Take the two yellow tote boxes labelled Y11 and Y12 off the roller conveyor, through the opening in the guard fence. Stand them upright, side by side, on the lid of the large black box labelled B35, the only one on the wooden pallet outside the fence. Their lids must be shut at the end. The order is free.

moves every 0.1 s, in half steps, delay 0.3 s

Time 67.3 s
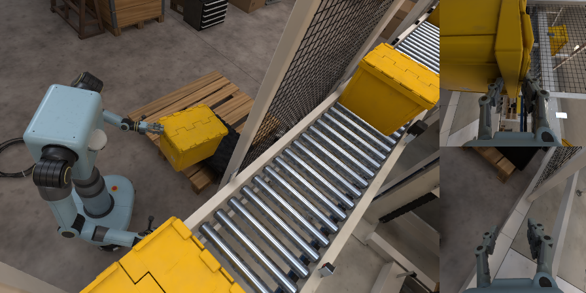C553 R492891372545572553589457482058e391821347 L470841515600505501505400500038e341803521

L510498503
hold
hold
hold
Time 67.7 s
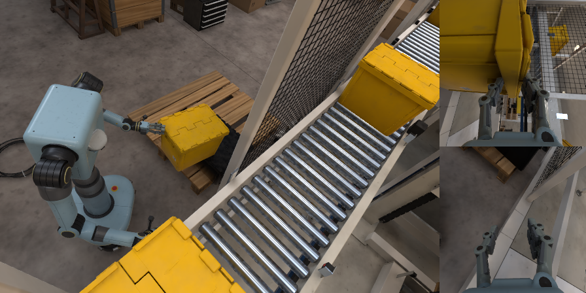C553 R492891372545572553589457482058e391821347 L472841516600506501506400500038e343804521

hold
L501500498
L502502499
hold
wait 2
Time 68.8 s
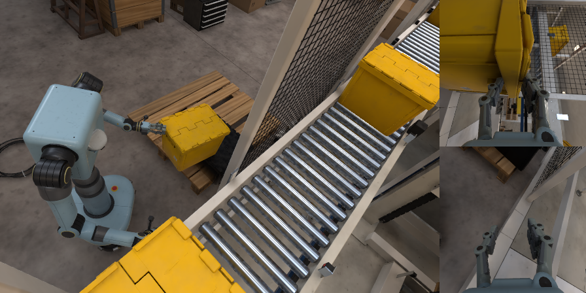C553 R492891372545572553589457482058e391821347 L474842516600506501506400500038e344804521

L550498515
L555498519
L557498519
L557498519
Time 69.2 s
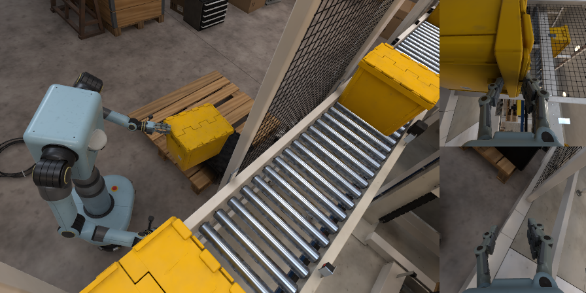C553 R492891372545572553589457482058e391821347 L482842519600506501506400500038e350807522

L557496517
L556496517
L552496515
L545502518
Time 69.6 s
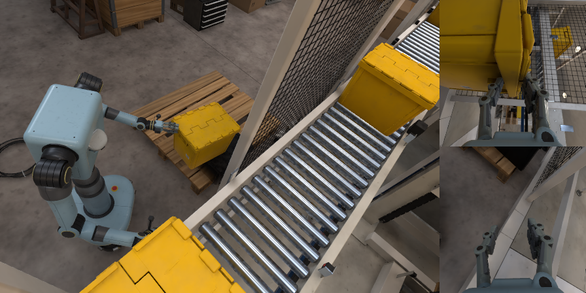C553 R492891373545572553589457482058e391821347 L495842523600506501506400500038e361811523

L542508519
L533508516
L522506511
L512504508
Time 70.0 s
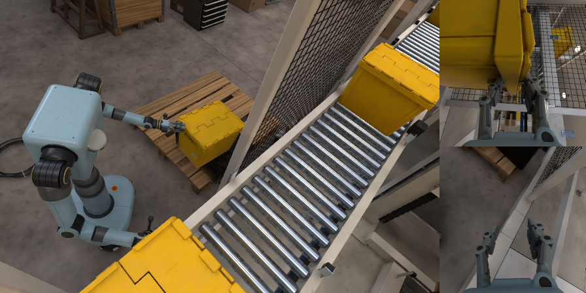C553 R492891372546572553589457482058e391821347 L505841525600505501505400500038e370814523

hold
hold
hold
L498502499502496501500
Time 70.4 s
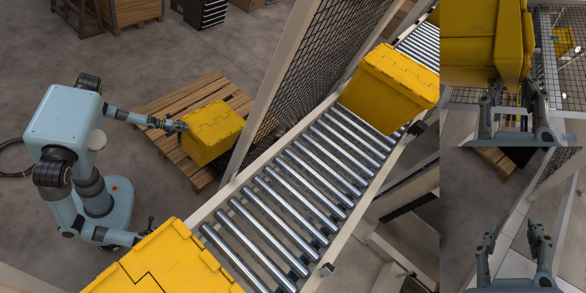C553 R492891372546572553589457482058e391821347 L508841527600505501505400500038e375815522

L492502493502494501500
L485508487502492499500
L480514484506490495500
L480520484506490493500
L484522485506492493500
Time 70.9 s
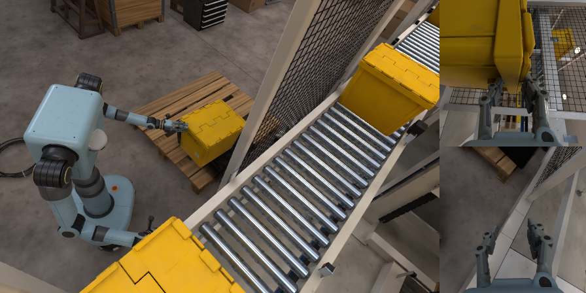C553 R492891373545572553589457482058e391821347 L508841527600505503505400500038e374815521

L486520485506494495500
L489514488505498497500
L490514491505500497500
L492514493
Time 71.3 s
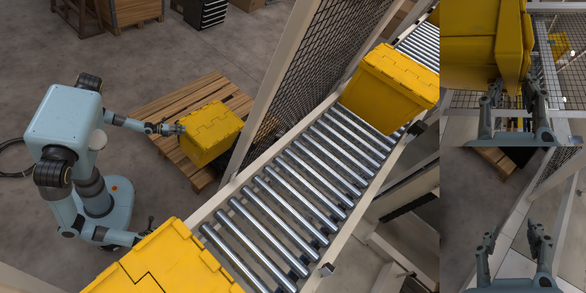C553 R492891372545572553589457482058e391821347 L504846523600501509501400497038e372818513

L495510496
hold
hold
L500506500499498502500
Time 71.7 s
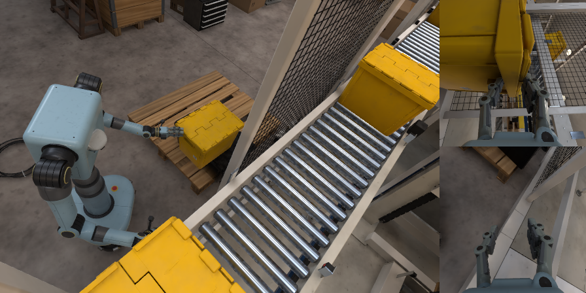C553 R492891372546572553589457482058e391821347 L502848521599497511498400494038e371819510

L500506500499490502500
L500506500499486502500
L502508501499484502500
L504508501499488502500
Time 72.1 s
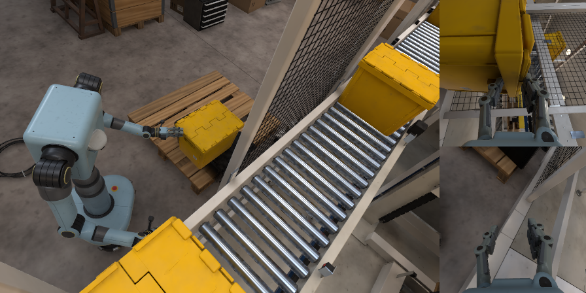C553 R492891372546572553589457482058e391821347 L502848521599497511498400494038e371819510

L506510502
L509512505501498504500
L511512505501498504500
L498500499499500502500
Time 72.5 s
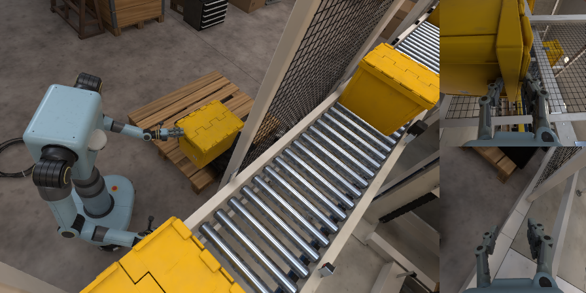C553 R492891372546572553589457482058e391821347 L502848521598496521498400494038e372820505

hold
hold
hold
L498502499
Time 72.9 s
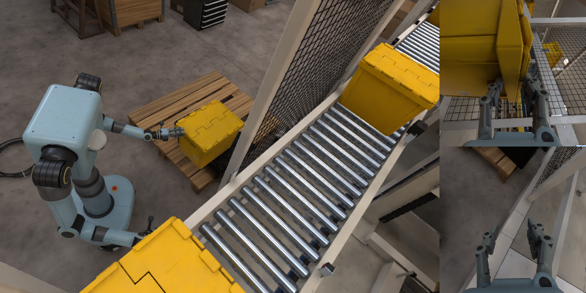C553 R492891372545572553589457482058e391821347 L503847521597496522498400494038e373820504

hold
L499504498502500501500
L500508494502498499500
L504508493502494499500
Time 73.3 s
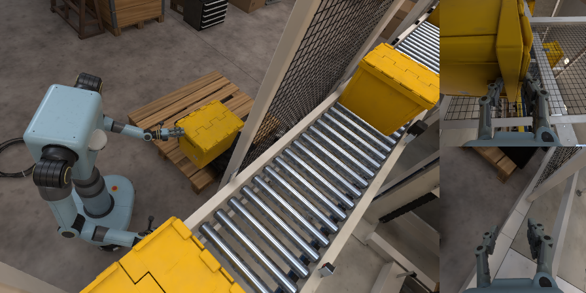C553 R492891372545572553589457482058e391821347 L503847521597497522498400494038e373820504

L512508493502492501500
L518508495502492501500
L518510495502492501500
L515512498
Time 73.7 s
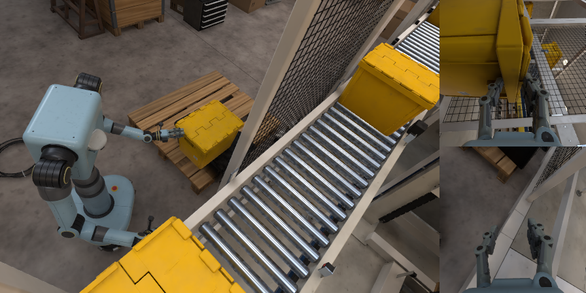C553 R492891372546572553589457482058e391821347 L503848520597495525497400493038e373821502

L508512507
L506512514499506504500
L506514523501510504500
L507516525501510502500
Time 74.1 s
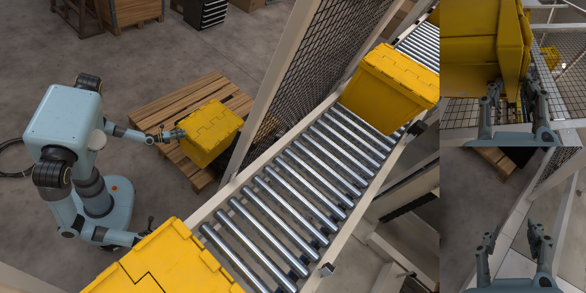C553 R492891372546572553589457482058e391821347 L506847519595494530496400492038e377822498

L507516525501510504500
L506516523501508504500
L506516523501508504500
L506516516501506504500
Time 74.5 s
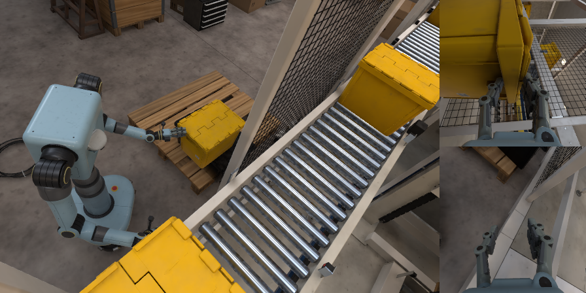C553 R492891372546572553589457482058e391821347 L506847523597493523495400493038e377821503

hold
L503516505
hold
hold
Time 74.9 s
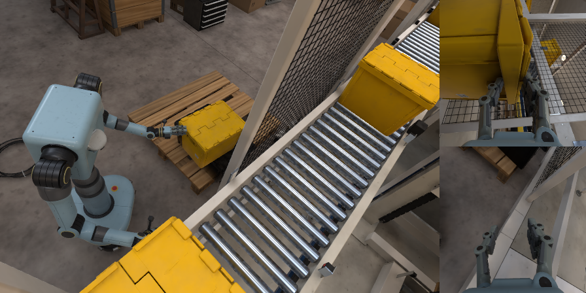C553 R492891372546572553589457482058e391821347 L507847526598493518494400493038e378820509

L510508501500500508500
L521500500497500511500
L524492503497500511500
L523488507498502508500
L528484512498500506500
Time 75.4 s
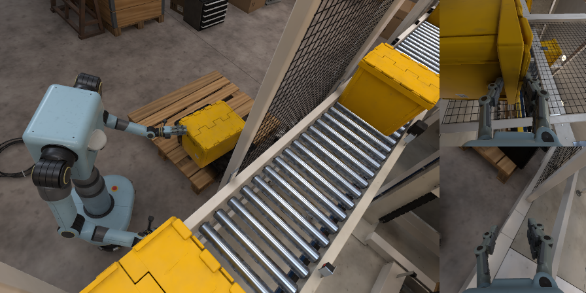C553 R492891372546572553589457482058e391821347 L507847526598494518495400493038e378820509

L536482513499498504500
L543488509499498502500
L548492508
L554494508502498501500
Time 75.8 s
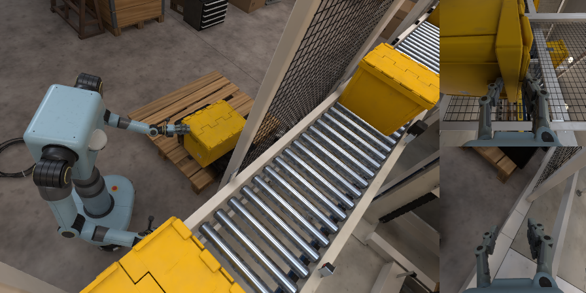C553 R492891372546572553589457482058e391821347 L513845527598501518501400497038e381820511

L558494507
L562496508502498499500
L560496509502496499500
L554494508
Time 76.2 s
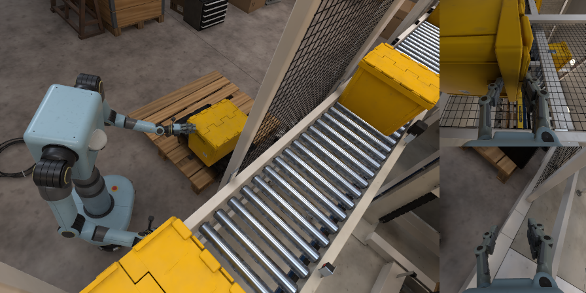C553 R492891373545572553589457482058e391821347 L523844530598502520503400498038e390820511

L546494505
L534494504
L524494505
L512494502502498499500
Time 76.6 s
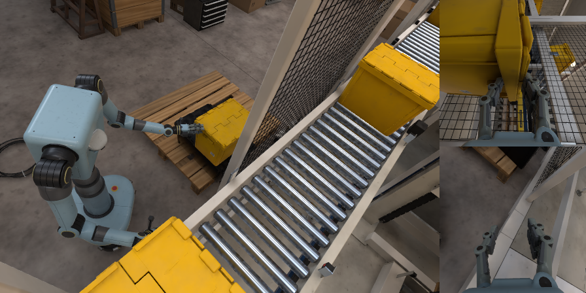C553 R492891372545572553589457482058e391821347 L536844532598502522503400498038e404819508

hold
L498494499
hold
L496494499
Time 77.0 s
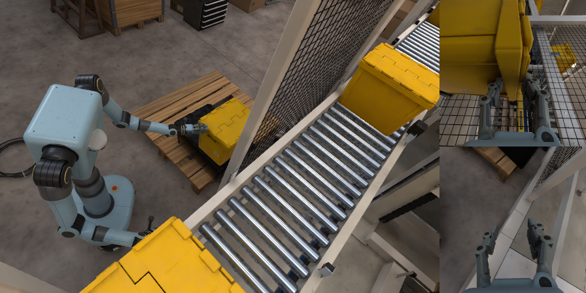C553 R492891373545572553589457482058e391821347 L541844532597502522503400498038e411817508

L484496497
L468498495503500497500
L449498502
L438498513
L436498527504500499500
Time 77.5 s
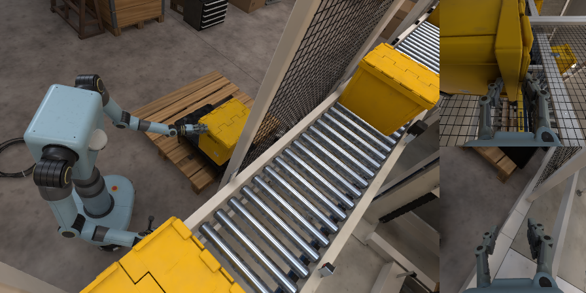C553 R492891373545572553589457482058e391821347 L540844532597502523503400498038e410817508

L440498539
L455498553
L470498560
L497500558
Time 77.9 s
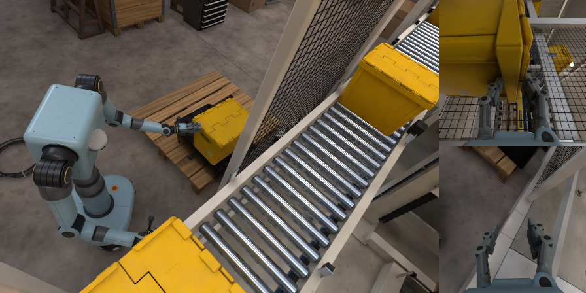C553 R492891373545572553589457482058e391821347 L528845534597501522502400497038e397819511

L525500549504496501500
L552500530
L565502513503496503500
L570502496
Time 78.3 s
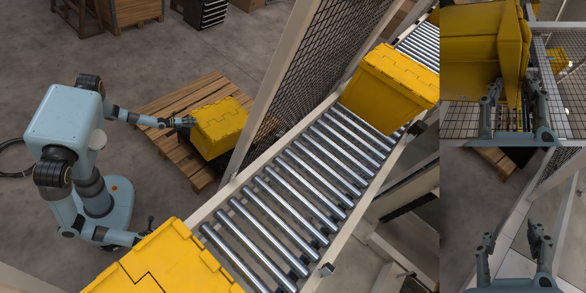C553 R492891373545572553589457482058e391821347 L522844546598500522501400497038e392816520

L568500481
L560498466
L552502457
L541500454
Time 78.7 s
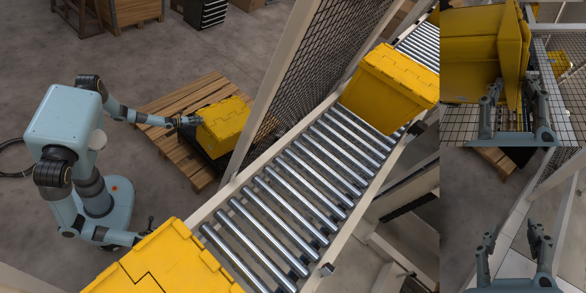C553 R492891373545572553589457482058e391821347 L534845549597500524501400496038e407815518

L531498453
L519500456504502495500
L509502463
L501502475504502493500
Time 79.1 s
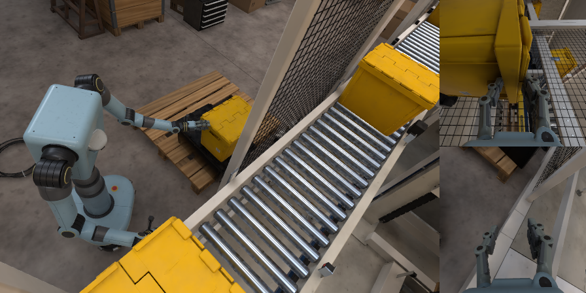C553 R492891373545572553589457482058e391821347 L545845541597502524503400496038e418814511

L497504482506502495500
L495506490
hold
L497506497502500499500
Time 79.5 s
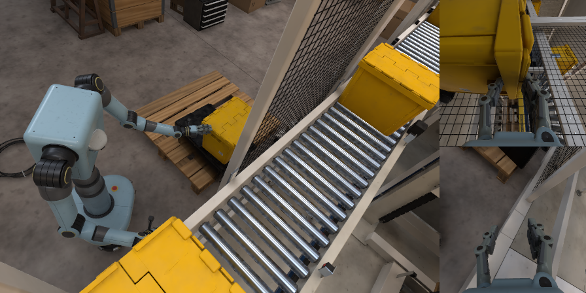C553 R492891373545572553589457482058e391821347 L548846534597500524501400496038e422813506

hold
hold
L497506497502502499518
L495504496
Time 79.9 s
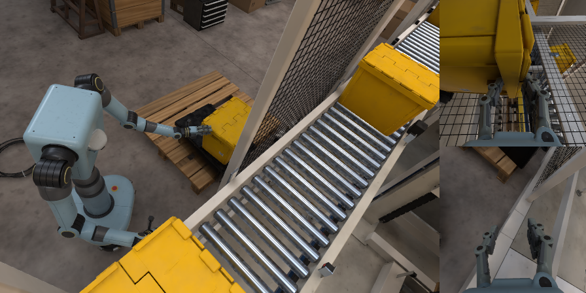C553 R492891372546572553589457482058e391821347 L548847533597499524500400495038e422813506

L486504492
L476502489500500500500
L465502479
L456500472
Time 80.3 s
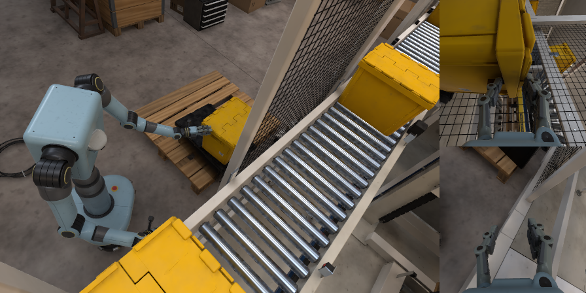C553 R492891372545572553589457482058e391821347 L548847532597498524499400494047e422813505

L456498472
L463498476
L477498487
hold
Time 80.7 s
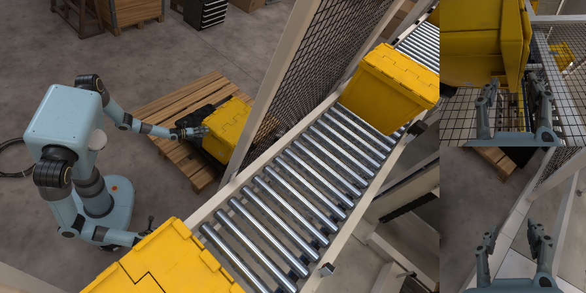C553 R492891373545572553589457482058e391821347 L541847528597498524500400494056e413817504

hold
hold
hold
R500496500 L500496500
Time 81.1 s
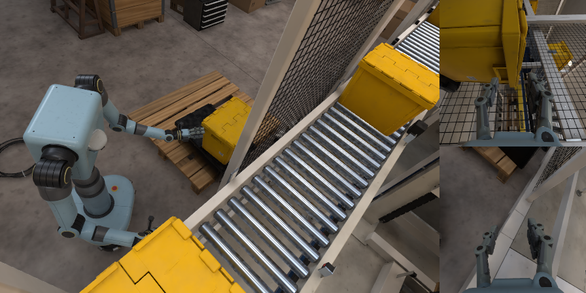C553 R492891372545572553589457482058e391821347 L536847525597498524500400494056e407819503

R500490500e500490500 L500490500e502490499
R500482500e502482501 L500482500e502480499
R500474500e502474501 L500474500e502472499
R500470500e501470502 L500470500e502468499
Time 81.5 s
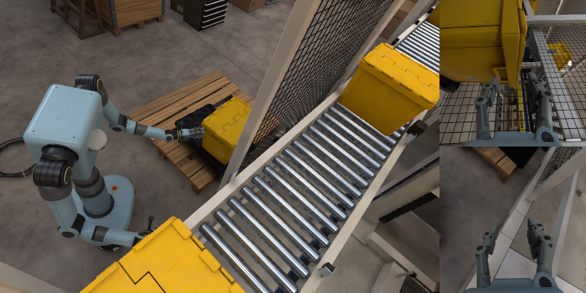C553 R492891373545572553589457482058e391821347 L536847525597498524499400494056e407819503

R500464500e501464502 L500462500e502462499
R500458500e499460502 L500456500e501458498
R500452500e498458499 L498452499e499456498
R500446500e496456499 L498448499e498456499
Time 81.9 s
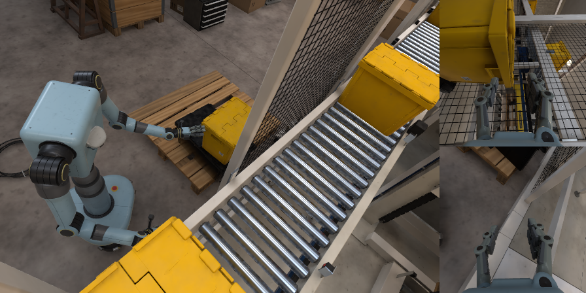C553 R492885372546572553589457482058e391816347 L537841525597498524499400494056e407814503

R500446500e496456499 L500448500e498456499
R500454500e500458500 L500454500e502456499
R500458500e500458500 L500458500e502456499
R500458500e501458502 L500456500e502456499
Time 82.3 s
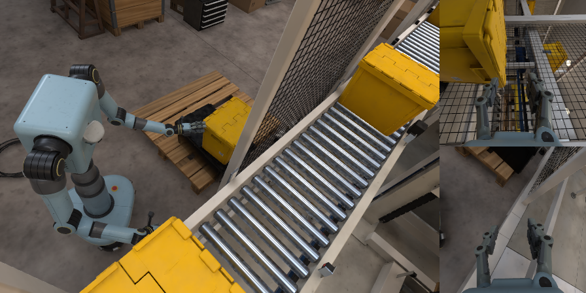C553 R492874372546572553589457482058e391807347 L536830525597498524499400494056e407805503

R500458500e499458502 L500456500e502456499
R500460500e501458502 L498460499e502456499
R500458500e499458502 L498460499e502456499
R500456500e500458500 L500456500e502456499
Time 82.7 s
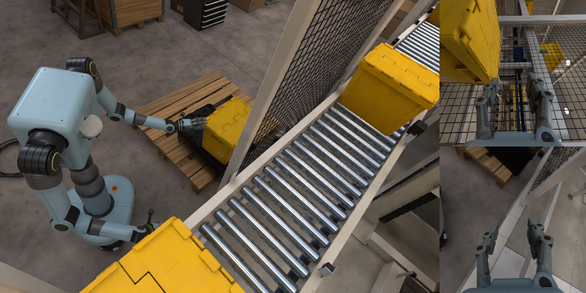C553 R492865372546572553589457482058e391797347 L537821525597498524499400494056e407795503

R498458499e499458502 L500458500e502456499
R498458499e499458502 L500456500e502456499
R499458502e499458502 L500456500e502456499
R499460502e501458502 L500458500e502456499
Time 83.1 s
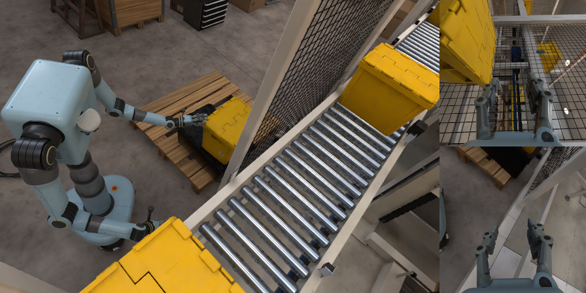C553 R492856372546572553589457482058e391788347 L536812525597498524499400494056e407786502

R500456500e500458500 L498458499e501456498
R500456500e500456500 L498456499e501456498
R498454499e498456499 L498454499e501456498
R498456499e500456500 L500456500e502456499
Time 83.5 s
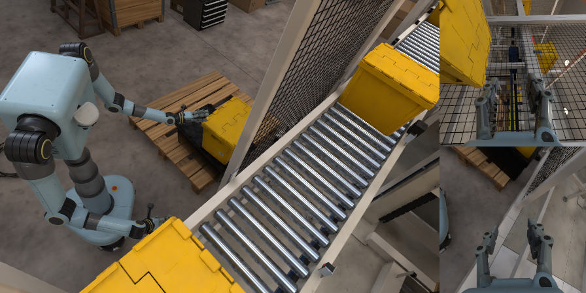C553 R492847373545572553589457482058e391779348 L537803525597498524499400494056e407776502

R500458500e502456501 L500460500e502456499
R500458500e500458500 L500458500e502456499
R500456500e500458500 L500456500e500458500
R498458499e500458500 L500458500e500458500
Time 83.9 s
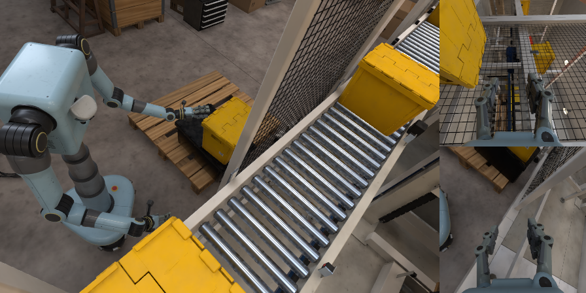C553 R492838372545572553589457482058e391770347 L536794525597498524499400494056e407767502

R500462500e502458501 L498460499e502458499
R500458500e500458500 L500456500e500458500
R500458500e500458500 L500458500e500458500
R498458499e500458500 L499458502e500458500
